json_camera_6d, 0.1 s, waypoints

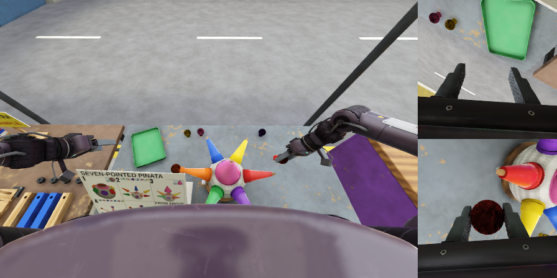R 329 93 630, -45 57 69, -86 -8 -50, 43. L -404 24 543, 25 -4 97, -91 33 25, 62. Base. Head 0 57. Camera 1558, 0 -54 -84
{"right": {"position": [0.329, 0.093, 0.630], "rotation": [0.232, 0.820, -0.523, -0.862, -0.076, -0.501], "gripper": 0.043}, "left": {"position": [-0.404, 0.024, 0.543], "rotation": [0.326, 0.944, -0.052, -0.910, 0.328, 0.252], "gripper": 0.062}, "base": [0.000, 0.000, 0.000], "head": [-0.002, 1.002]}

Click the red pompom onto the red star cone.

{"right": {"position": [0.341, 0.117, 0.621], "rotation": [0.548, 0.778, -0.306, -0.663, 0.182, -0.726], "gripper": 0.037}, "left": {"position": [-0.405, 0.024, 0.543], "rotation": [0.328, 0.943, -0.062, -0.907, 0.332, 0.259], "gripper": 0.062}, "base": [0.000, 0.000, 0.000], "head": [0.002, 1.000]}
